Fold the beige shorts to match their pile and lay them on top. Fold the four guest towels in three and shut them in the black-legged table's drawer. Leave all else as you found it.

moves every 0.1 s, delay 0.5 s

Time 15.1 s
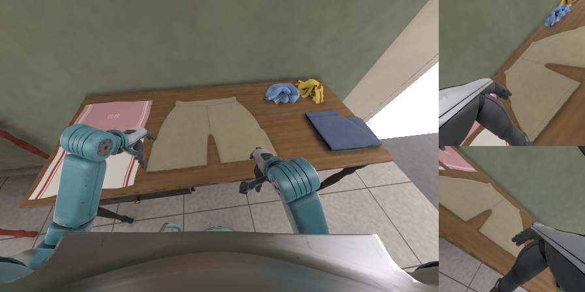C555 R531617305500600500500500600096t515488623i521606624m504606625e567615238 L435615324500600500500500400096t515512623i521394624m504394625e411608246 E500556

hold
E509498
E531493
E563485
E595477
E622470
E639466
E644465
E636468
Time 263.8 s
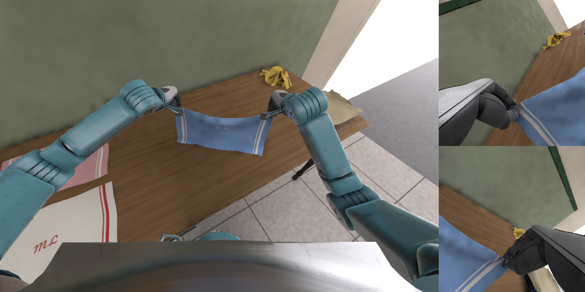C555 R550600361502596526506474596000t515538624i522549625m504546624e585599276 L458600366502597526494526404000t518455621i523444625m506448624e400578285 E500555

R500499500e498515516 Le499514511
Re498514517 Le499514511
Re498513517 Le500513511
Re498512516 L500500500e500512511
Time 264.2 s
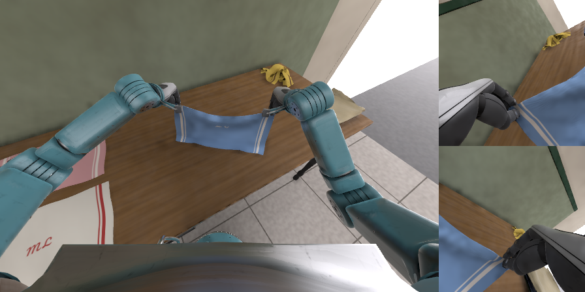C555 R550594359501596526506474596000t515538624i522549625m504546624e585598278 L458594363502597526495526404000t518455621i523444625m506448624e400577286 E500555

R500500500e498510514 Le500511510
R500501500e498509512 L500501500e500509508
Re499506509 Le500507506
R500501500 L500501500
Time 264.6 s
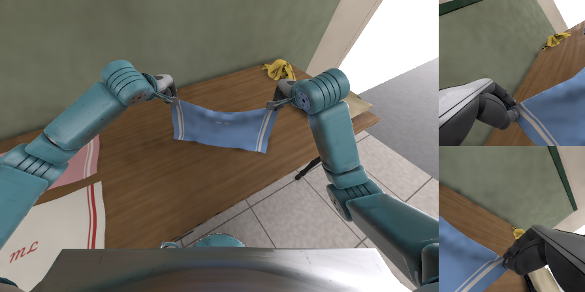C555 R550585355501596526506474596000t515538624i522549625m504546624e584595281 L458585360502597526494526404000t518455621i523444625m506448624e399574286 E500555

hold
hold
hold
R500501501
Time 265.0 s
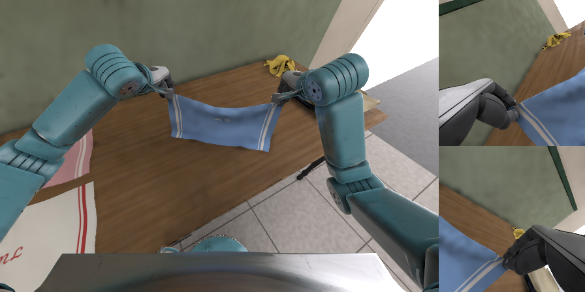C555 R550578352501596526506474596000t516538624i522549625m504546624e583592283 L458578357502597526494526404000t518455621i523444625m506448624e399571287 E500555

hold
L500500500
L500501501
R500505506498500500500 L500505505498500500500
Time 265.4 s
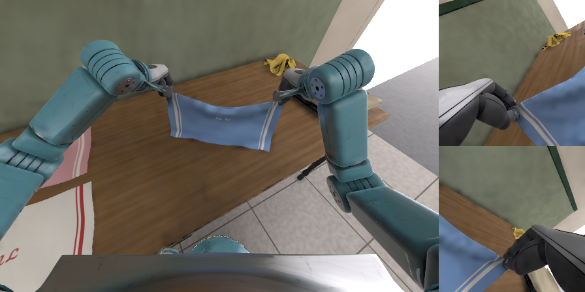C555 R550578352501596526506474596000t516538624i522549625m504546624e584592283 L458578357502597526494526404000t518455621i523444625m506448624e399571287 E500555

R500511512496499500500 L500511510496499500500
R500515516495499500500 L500514513495499500500
R500515516495499500500 L501515514495499500500
R500515515495499500500 L500515514495499500500
R501515516495499501500 L500515513495500501500
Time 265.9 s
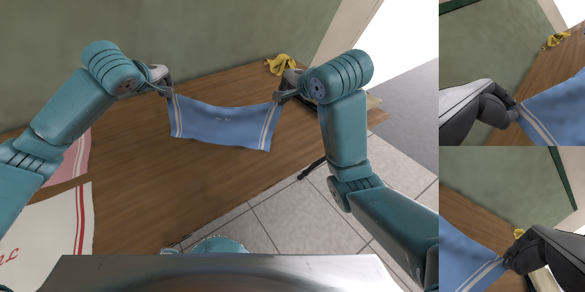C555 R550578352502597526506474596000t516538624i522549625m504546624e583591283 L458578357502597525495526403000t518455621i523444625m506448624e400571287 E500555

R501515516495500501500 L500515513496500501500
R500514516496500500500 L500514513496499500500
R500514515496499500500 L500514514495499500500
R500515516495499500500 L500514514495499500500
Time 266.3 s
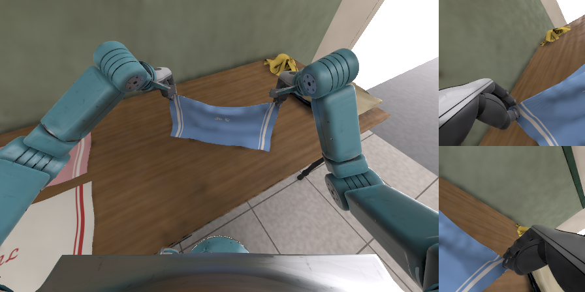C555 R550584358501598519504481598000t516539624i522549625m504546624e582590285 L458584362502598518496518402000t518455621i523444625m506448624e403571289 E500555

R501515516495499500500 L501515513495499500500
R500514516495499500500 L500515513496499500500
R500514515495499501500 L500515513496500501500
R500515516496500501500 L500515513495499501500
